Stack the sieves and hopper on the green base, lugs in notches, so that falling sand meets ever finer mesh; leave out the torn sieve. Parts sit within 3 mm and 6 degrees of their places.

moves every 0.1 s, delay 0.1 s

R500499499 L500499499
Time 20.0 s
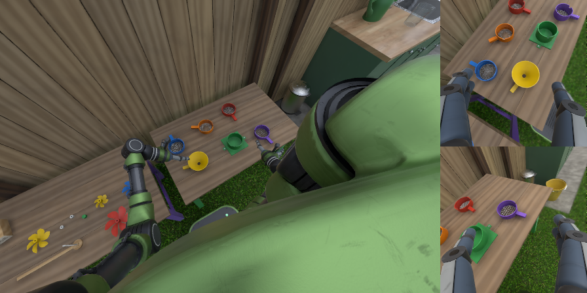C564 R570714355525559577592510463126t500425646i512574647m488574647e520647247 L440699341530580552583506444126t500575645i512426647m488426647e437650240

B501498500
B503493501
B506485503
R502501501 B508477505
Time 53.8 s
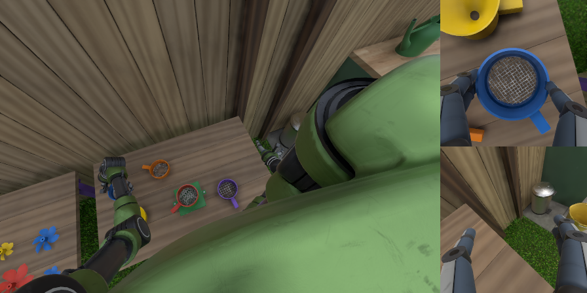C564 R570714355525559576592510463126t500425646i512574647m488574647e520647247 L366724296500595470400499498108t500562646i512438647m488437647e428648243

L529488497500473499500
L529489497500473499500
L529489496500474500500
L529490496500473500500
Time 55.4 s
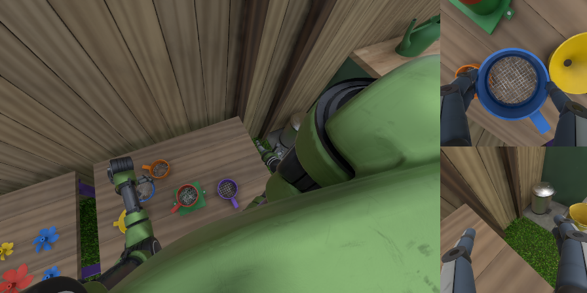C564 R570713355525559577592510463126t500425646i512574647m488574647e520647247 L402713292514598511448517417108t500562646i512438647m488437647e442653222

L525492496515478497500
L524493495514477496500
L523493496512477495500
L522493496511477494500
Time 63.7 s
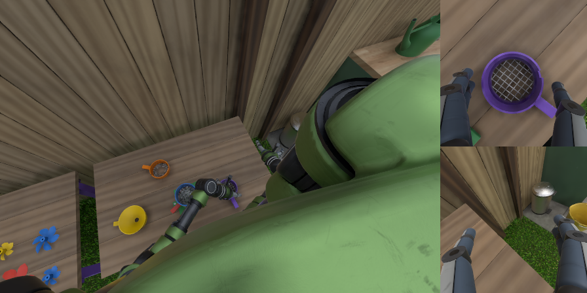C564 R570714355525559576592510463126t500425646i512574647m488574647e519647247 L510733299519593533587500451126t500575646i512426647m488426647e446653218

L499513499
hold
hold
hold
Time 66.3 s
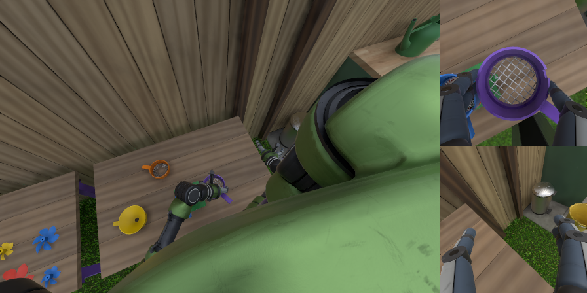C564 R570714355525559577592510463126t500425646i512574647m488574647e520647247 L486701294504593537599499490107t500563646i512439647m488439647e437649192

L429496484500478501500
L435501485500481501500
L445504487500486501500
L461506491501491501500
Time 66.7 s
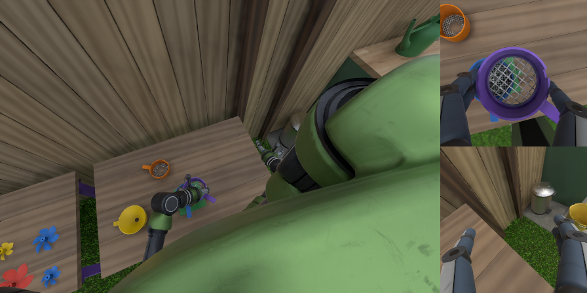C564 R570713355525559577592510463126t500425646i512574647m488574647e520647247 L464700290496593537599499512107t500563646i512439647m488439647e444645180

L477505495
hold
hold
hold
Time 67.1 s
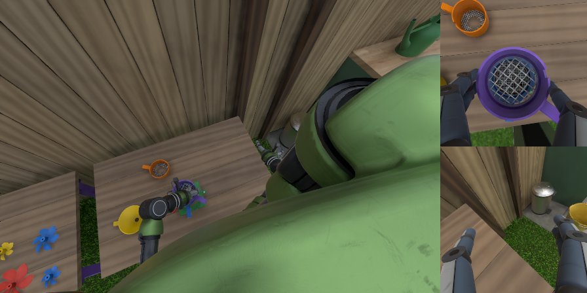C564 R570713355525559577592510463126t500425646i512574647m488574647e520647247 L456701288494593537598499518107t500563646i512439647m488439647e447644178

hold
hold
L500504499502500500500
L500508499504501501500
L500512498505501501500
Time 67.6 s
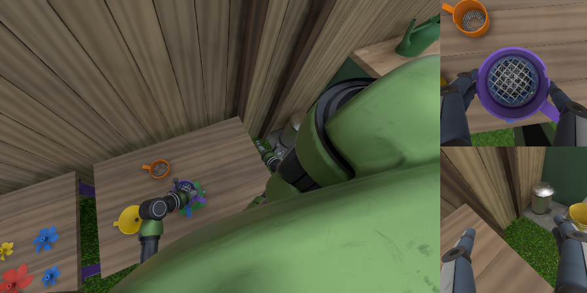C564 R570713355525559577592510463126t500425646i512574647m488574647e520647247 L456702288493592539598500518107t500563646i512439647m488439647e447644177

L500513499
L500512499503500500500
L500510500
L500507498
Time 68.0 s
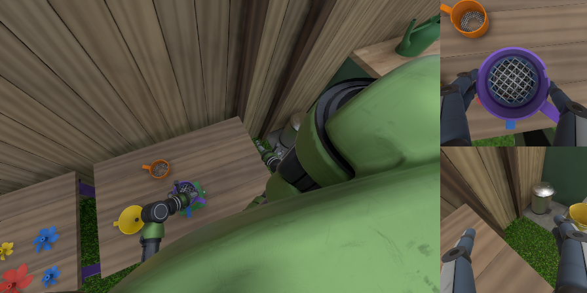C564 R570713355525559577592510463126t500425646i512574647m488574647e520647247 L456706288493590542599500517107t500563646i512439647m488439647e448644176

L501505497
L501504498499500500500
L501505499
L500505502496500499500
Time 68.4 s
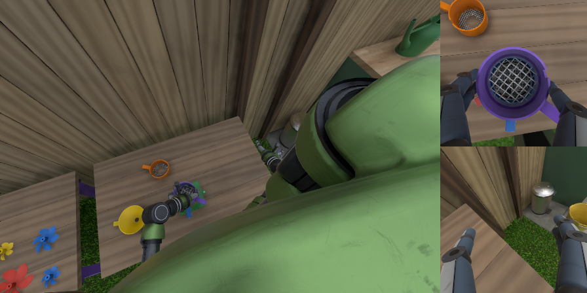C564 R570713355525559577592510463126t500425646i512574647m488574647e520647247 L456708287493591542598499517107t500563646i512439647m488438647e447643176

L499505503493500499500
L499504503
L500502502
hold
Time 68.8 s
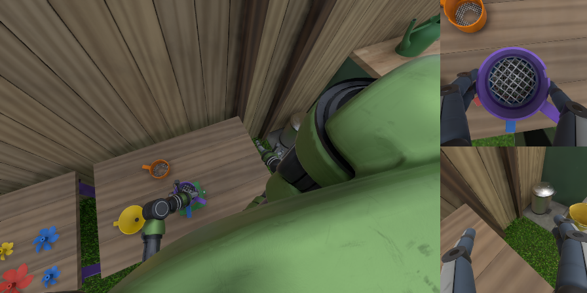C564 R570714355525559577592510463126t500425646i512574647m488574647e520647247 L456709288494593537598500517107t500563646i512439647m488439647e448645179

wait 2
Lt500494501i500505501m500505501
L500499500t500498500i500502500m500502500
Lt500501500i500499500m500499500
L500497500t500502500i500498500m500498500
L500491500t500503500i500496500m500496500
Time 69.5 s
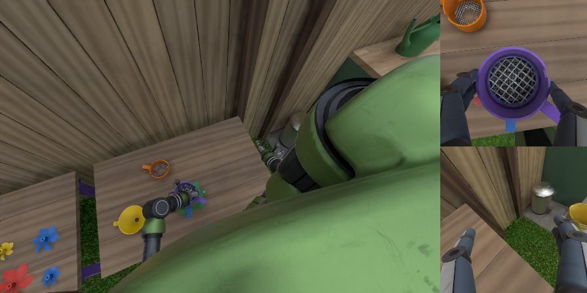C564 R570713355525559577592510463126t500425646i512574647m488574647e520647247 L456709288494593536598500517111t500565646i512437647m488437647e447645180

L500484500t500504500i500496500m500496500
L500476499t500509500i500491500m500491500
L500471499i500492500m500492500
L500470499t500506500
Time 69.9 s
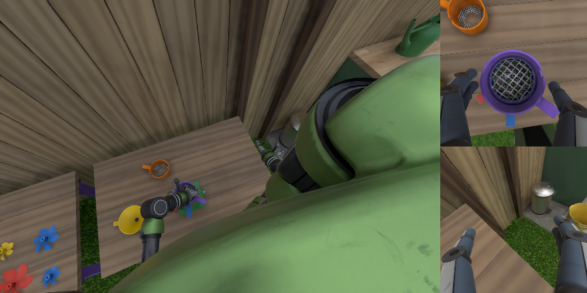C564 R570713355525559577592510463126t500425646i512574647m488574647e520647247 L456703288494593536598500517126t500573646i512428647m488428647e448645179

L500472500
L500480500
hold
hold
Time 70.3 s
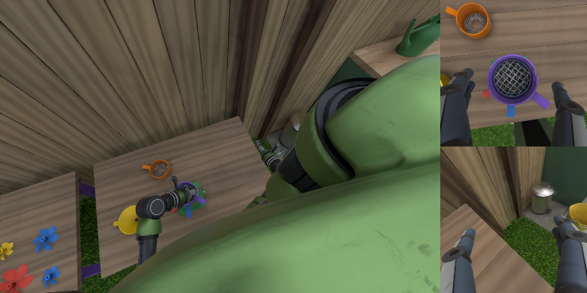C564 R570713355525559577592510463126t500425646i512574647m488574647e520647247 L456696288494593536598500517126t500575646i512426647m488426647e448645179

hold
hold
L490496496499502500500t500496500i500504500m500504500
L479493492497505500500t500488500i500512500m500512500
L467491489495510500500m500512500
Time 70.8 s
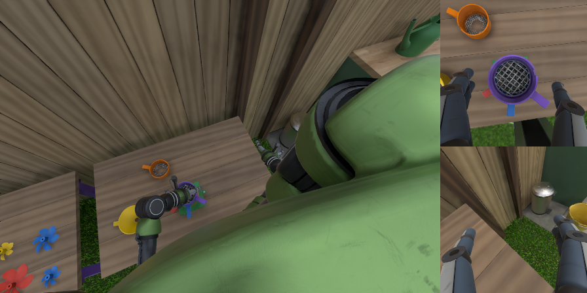C564 R570713355525559577592510463126t500425646i512574647m488574647e520647247 L455695288494593536599500517126t500573646i512429647m488429647e450645179

L460492487492515500500t500489499i500510499m500511499
L455495485490520501500t500490499i500510499m500511499
L451499483490521503500t500489500i500511500m500511500
L447504480495518508500t500488500i500512500m500512500
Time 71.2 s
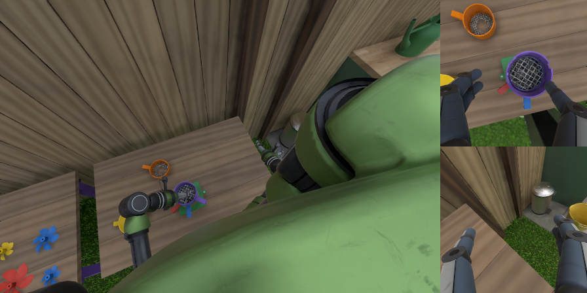C564 R570713355525559577592510463126t500425646i512574647m488574647e519647247 L443693284499596529600501501098t500558645i512443647m488444646e457648189

L444509478501514513500t500488500i500512500m500513500
L446513477505512518500t500488500i500512500m500512500
L450516478505513520500t500488500i500512500m500512500
L456516481502515521500t500488500i500512500m500512500
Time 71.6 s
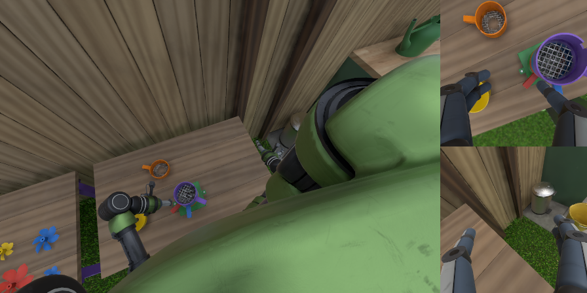C564 R570714355525559577592510463126t500425646i512574647m488574647e520647247 L426696277492595531598513485070t500545645i512457647m488458646e463648192

L461516484499517521500t500488500i500512500m500512500
L465516487496518520500t500498500i500502500m500502500
L468515488494518519500t500494499i500504499m500504499
L470514489492519518500t500499500i500501500m500501500
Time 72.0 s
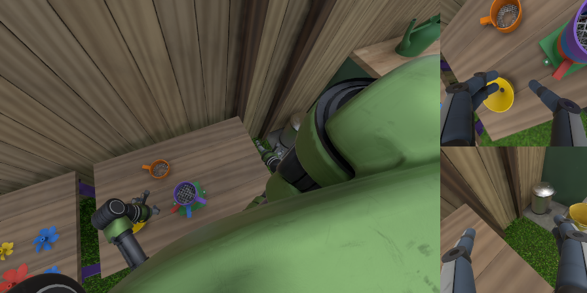C564 R570713355525559577592510463126t500425646i512574647m488574647e520647247 L413701272477592533588534468050t500534646i512467647m488468647e465648193

L472513489490519516500t500495500i500504500m500504500
L472513489489519515500
L472513489488519513500i500502500m500501500
L472513489486520511500t500494499i500504500m500504500
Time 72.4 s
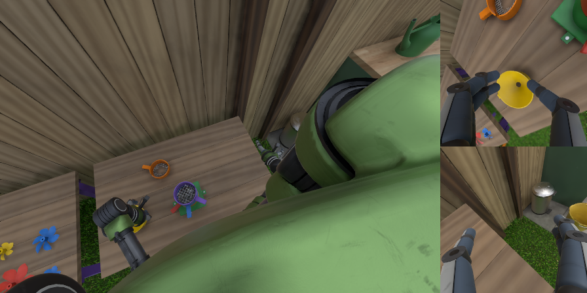C564 R570713355525559577592510463126t500425646i512574647m488574647e520647247 L404705269468590530573543447043t500530645i512470647m488471646e463649195

L471513490485520510500t500501500i500501500m500501500
L470513490484519508500t500501500
L469514489483519507500m500499500
L467514488482518505500
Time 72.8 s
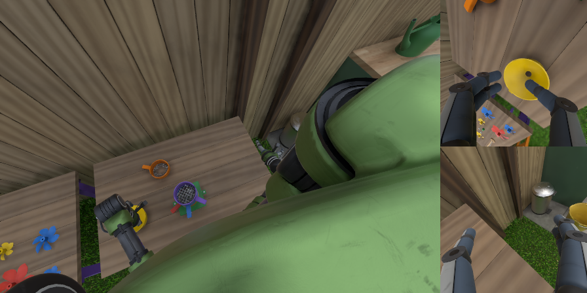C564 R570713355525559577592510463126t500425646i512574647m488574647e520647247 L394709265465591523555540427040t500529645i512471646m488472646e459650200

L465515488481518504500
L462516487480516502500
L459518486479515500500
L457519485481515501500
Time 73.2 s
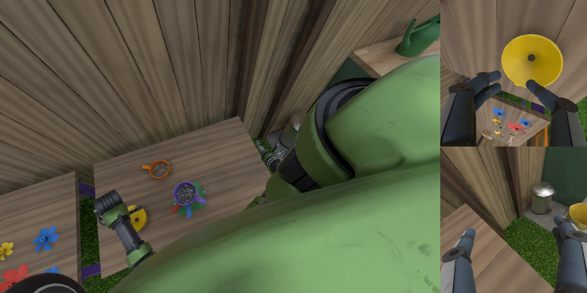C564 R570713355525559577592510463126t500425646i512574647m488574647e520647247 L383714261465593511538525411041t500530645i512471646m488472646e453652208

L456519485485515502500
L459518485491513503500
L465515486495510503500
L477510490498506503500
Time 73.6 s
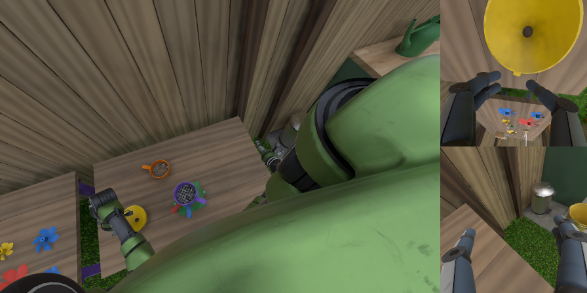C564 R570713355525559576592510463126t500425646i512574647m488574647e520647247 L370720257465593502523511403041t500530645i512471646m488472646e448653215

L487505494
hold
hold
hold
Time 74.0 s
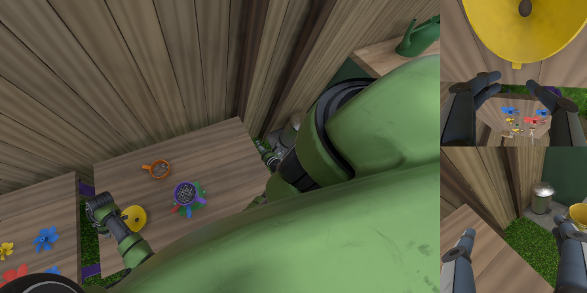C564 R570713355525559577592510463126t500425646i512574647m488574647e520647247 L365722255463593502519510402041t500530645i512471646m488472646e447653216

hold
L501507500
L502515499
L502524499500500499500
L501529499
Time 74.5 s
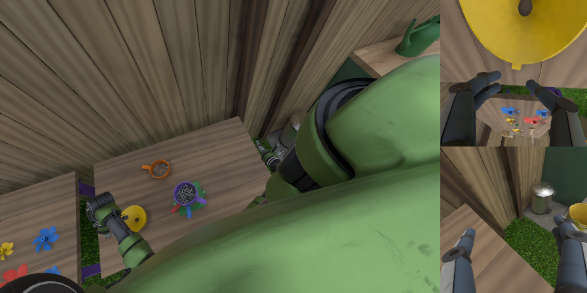C564 R570713355525559577592510463126t500425646i512574647m488574647e520647247 L365725255463593502519510402041t500530645i512471646m488472646e447653216

L500529500
L500527500
L501522500
L501518499
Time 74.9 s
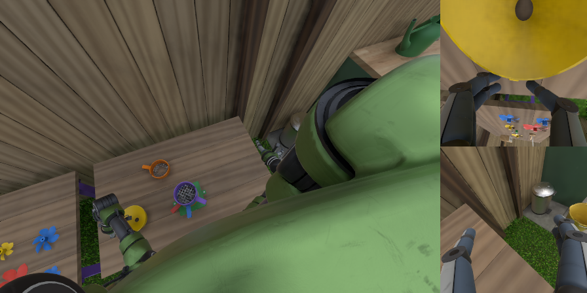C564 R570713355525559577592510463126t500425646i512574647m488574647e520647247 L365734255463593502520510402041t500530645i512471646m488472646e444653218

L501512499
hold
hold
hold
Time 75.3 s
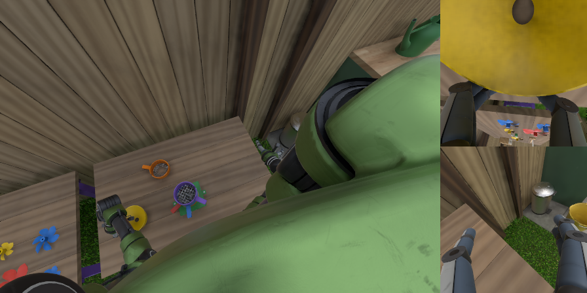C564 R570713355525559577592510463126t500425646i512574647m488574647e520647247 L365738255463593502520510402041t500530645i512471646m488472646e444653218

hold
Lt500492500i500508500m500508500
Lt500488500i500512500m500511500
Lt500488500i500512500m500511500
Lt500489500i500512500m500511500
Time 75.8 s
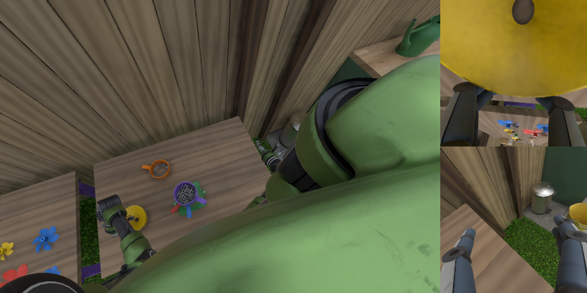C564 R570713355525559577592510463126t500425646i512574647m488574647e520647247 L365738255463593502520510402023t500520645i512480647m488480646e444653218

Lt500493497i500506498m500506498
Lt500483492i500513495m500514495
Lt500473484i500521490m500521490
Lt500472484i500522490m500522490
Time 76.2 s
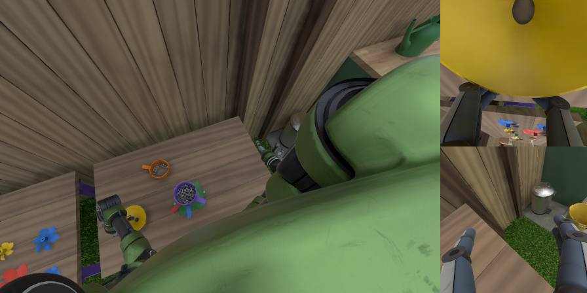C564 R570713355525559577592510463126t500425646i512574647m488574647e520647247 L365738255463593502520510402016t500516644i512483646m488483646e444653218

L502494500t500472485i500523489m500524489
L504485501t500473486
L511475504500503500500i500524489
L522469508500508500500
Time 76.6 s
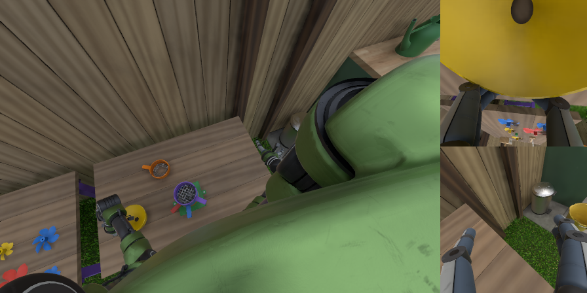C564 R570713355525559577592510463126t500425646i512574647m488574647e520647247 L366735255463593502519510402015t500516644i512483646m488483646e445653217

L531468511500515500500
L534471512500520500500
L535476512500524500500
L534480512501526500500
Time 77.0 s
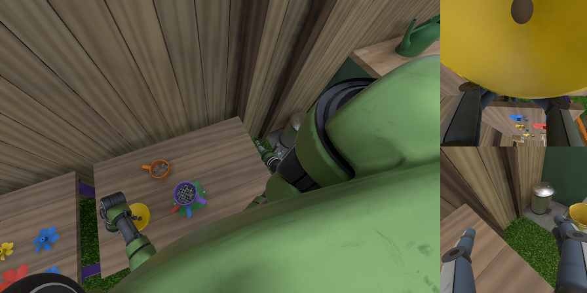C564 R570713355525559577592510463126t500425646i512574647m488574647e520647247 L376726259464593509501510400015t500516644i512483646m488483646e452652209

L534482513501527500500
L533483512501527500500
L533483513500527500500
L534484512500527500500
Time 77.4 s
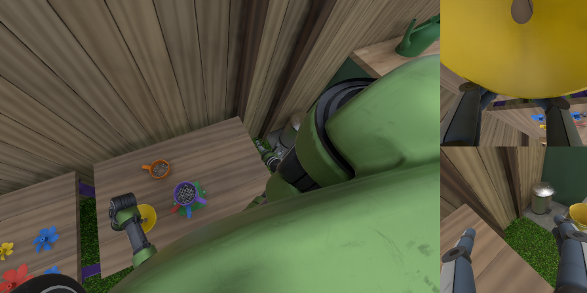C564 R570713355525559577592510463126t500425646i512574647m488574647e520647247 L386720263468593519473510404015t500516644i512483646m488483646e457651200

L534485513500527500500
L534485512500527500500
L533485513501527500500
L533484513501527499500t500474487
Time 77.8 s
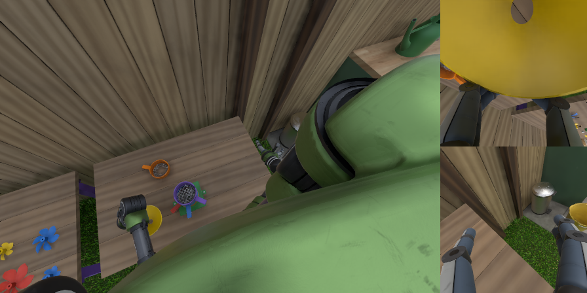C564 R570713355525559577592510463126t500425646i512574647m488574647e520647247 L397716268475593527446510416015t500516644i512483646m488483646e458648191

L533485513500527499500
L534484514500527499500
L534485513500527500500
L534485513500528500500
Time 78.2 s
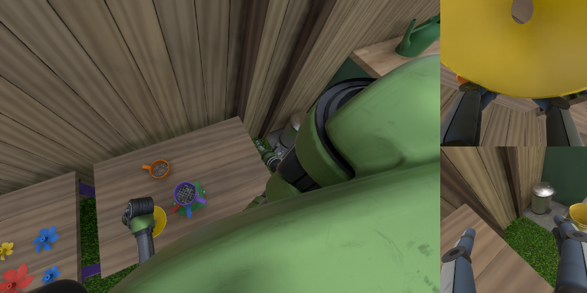C564 R570713355525559577592510463126t500425646i512574647m488574647e520647247 L407711272484593533424510435015t500516644i512483646m488483646e456646184

L533485513500528500500
L533484514501528500500
L533484513500527499500
L533484514501527499500
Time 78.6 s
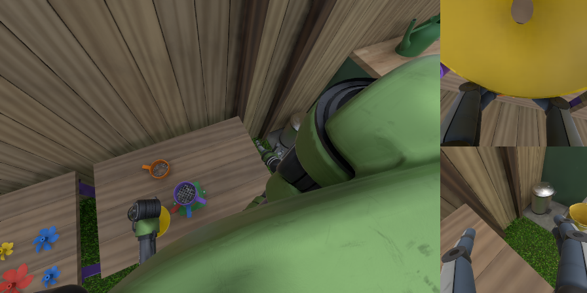C564 R570713355525559577592510463126t500425646i512574647m488574647e520647247 L418706277494593537409510461015t500516644i512483646m488483646e452645179

L533485514500527499500
L534485514500527500500
L534485514500527500500
L534485514500527500500
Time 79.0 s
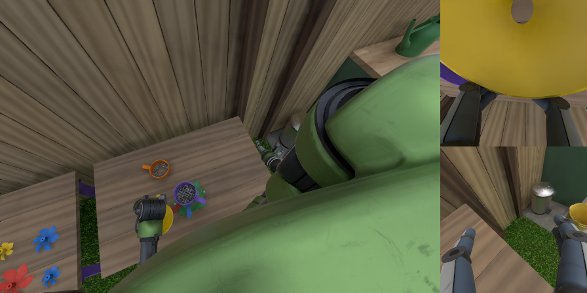C564 R570713355525559577592510463126t500425646i512574647m488574647e520647247 L429701281505593537401510488015t500516644i512483646m488483646e447644177

L533484514500527499500
L534485514500527499500
L534485514500527499500
L534486515501527500500
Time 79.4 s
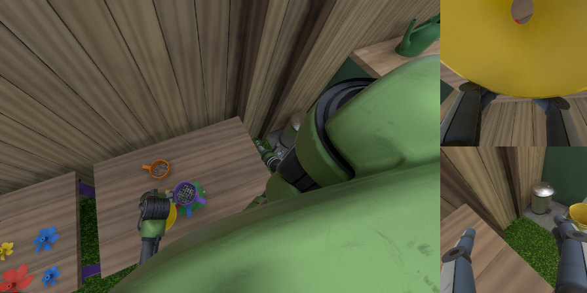C564 R570713355525559577592510463126t500425646i512574647m488574647e520647247 L439697286516593533402511517015t500516644i512483646m488483646e443644178

L534487515500527500500
L535488515501527500500
L535489515500527499500
L535491515500527499500
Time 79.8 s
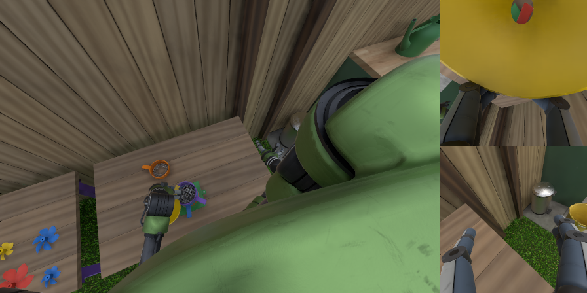C564 R570713355525559577592510463126t500425646i512574647m488574647e520647247 L450693290525593528411510545015t500516644i512483646m488483646e440646182

L536493516500527499500
L536496516500527500500
L537498516500527500500t500475488i500525488
L537502516500526500500
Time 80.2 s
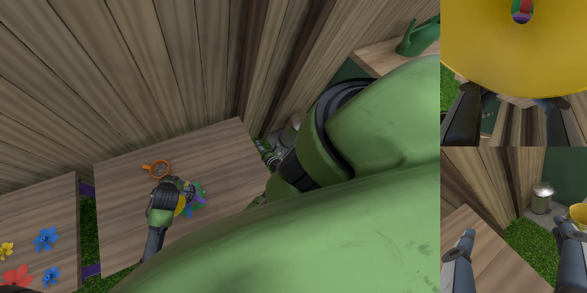C564 R570713355525559577592510463126t500425646i512574647m488574647e520647247 L461692295532593519428511569015t500516644i512483646m488483646e439648189

L537506516500523500500
L536510515500518500500
L529510511500512499500
L519507507
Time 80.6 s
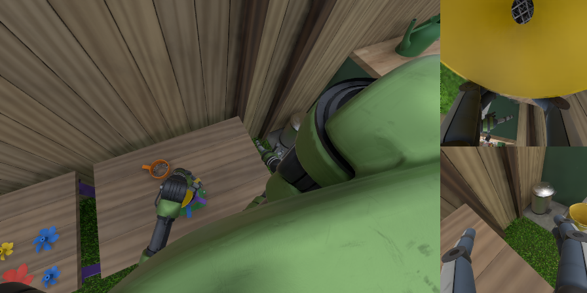C564 R570714355525559576592510463126t500425646i512574647m488574647e520647247 L473694300535593511445511583015t500516644i512484646m488483646e439651197

hold
hold
hold
hold
L499503499501501497500
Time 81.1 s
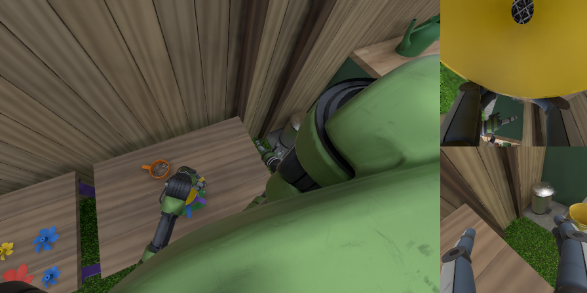C564 R570714355525559577592510463126t500425646i512574647m488574647e520647247 L475695301536593511447511584015t500516644i512484646m488483646e439651198

L498506500502501495500
L497508500502502494500
L498509500501501495500
L499508499501501497500
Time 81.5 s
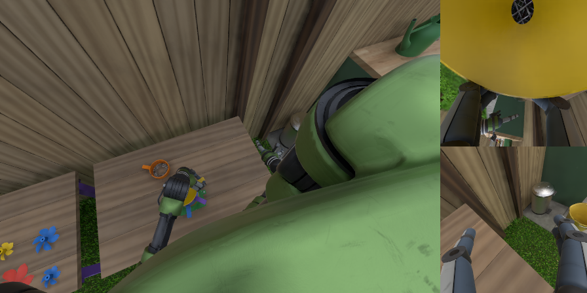C564 R570714355525559577592510463126t500425646i512574647m488574647e520647247 L474697301541591512448512585015t500516644i512484646m488483646e440650196

L499508499
L499506498
L498505498
L498505498
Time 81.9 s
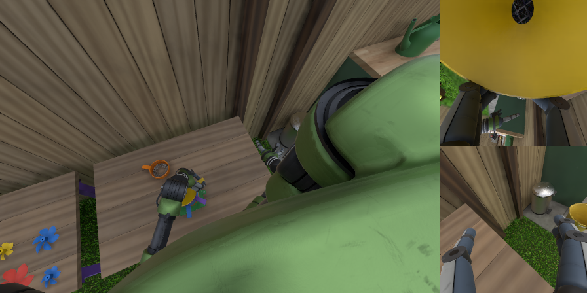C564 R570714355525559577592510463126t500425646i512574647m488574647e520647247 L474699301543590512449513585015t500516644i512484646m488483646e440650195

L499506499499500501500m500525488
L501509500498500504500
L503510502496500506500
L503508502497500506500
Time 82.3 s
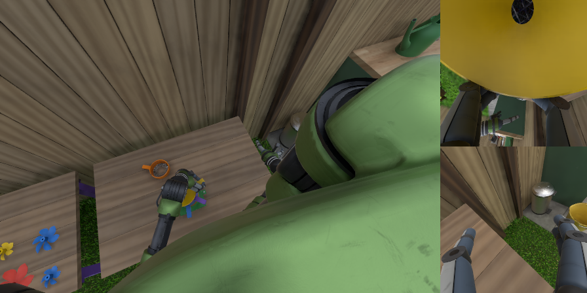C564 R570713355525559577592510463126t500425646i512574647m488574647e520647247 L474701301541591511449513585015t500516644i512484646m488484646e440651196

hold
hold
hold
hold
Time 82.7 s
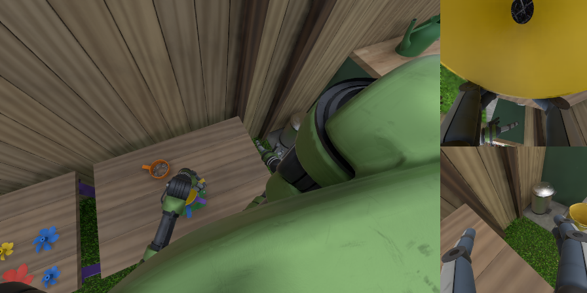C564 R570714355525559577592510463126t500425646i512574647m488574647e520647247 L474703301537592509448513585015t500516644i512484646m488484646e440651198

Lt500487495i500513495m500513495
Lt500499500i500501500m500501500
L501499499t500501500i500499500m500499500
L501497499t500502500i500497500m500497500
L501490499t500503500i500496500m500496500
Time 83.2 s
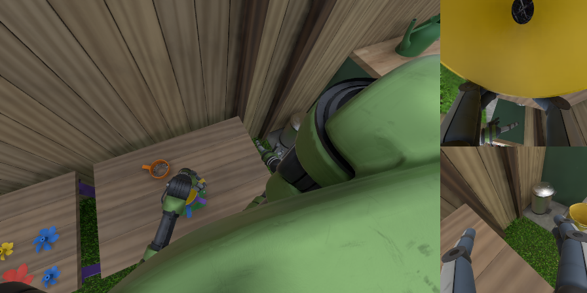C564 R570714355525559577592510463126t500425646i512574647m488574647e520647247 L474703301537592509448513585019t500518645i512482647m488482646e440651198

L502482500t500508500i500491500m500492500
L508472501t500518500i500483500m500484500
L517464503t500523501i500478500m500479501
L530459505
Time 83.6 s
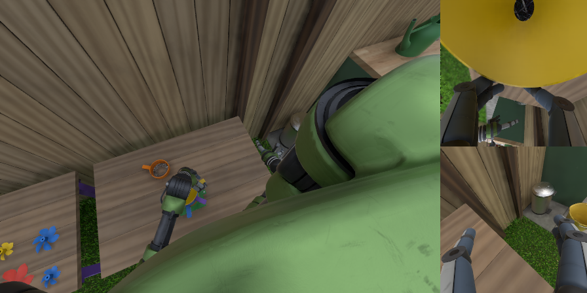C564 R570713355525559577592510463126t500425646i512574647m488574647e520647247 L476698301537592509448512585041t500530645i512471647m488472646e440651200

L540458507m500489500
L542464507
L538471507
L525482504
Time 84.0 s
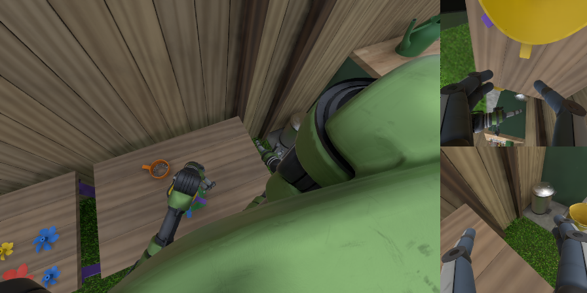C564 R570714355525559577592510463126t500425646i512574647m488574647e520647247 L487685304537593509448512585069t500544646i512457647m488458647e441652208

L514490502
hold
hold
hold
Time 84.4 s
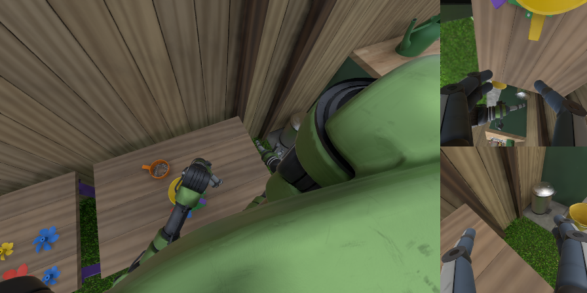C564 R570714355525559577592510463126t500425646i512574647m488574647e519647247 L492682304537593509448512585070t500544646i512457647m488457647e442653211

hold
hold
hold
hold
